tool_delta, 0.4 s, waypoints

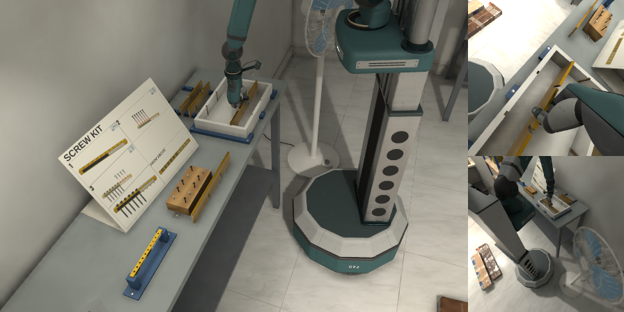R -44 937 1260, 26 81 53, -41 59 -70, 0, tips 38 51 116, 20 41 115, 5 40 108. Base. Camera 1837, -6 70 71, 100 8 0

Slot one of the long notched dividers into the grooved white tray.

R500506508500501501500t491500501i500498499m500500499 B500500500
